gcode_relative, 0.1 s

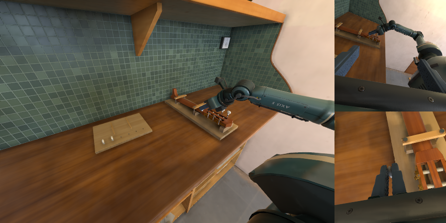R 482 -428 138, 72 10 -69, 15 -99 1, 8. L 347 164 381, 2 -99 -13, -98 -5 19, 110. Base. Head -26 32. Camera 109 -39 429, 76 -37 -53, -44 -90 0

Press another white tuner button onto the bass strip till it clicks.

T1 G91 G1 X-2.0 Y-7.1 Z-0.6 A0.0 B0.0 C0.0 S0.0
